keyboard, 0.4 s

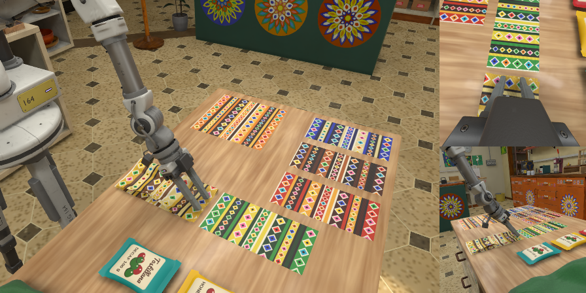R -46 632 565, 50 82 -27, -47 0 -88, 31. Camera 1368, 0 63 78, 100 0 0

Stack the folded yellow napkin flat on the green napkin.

> x20
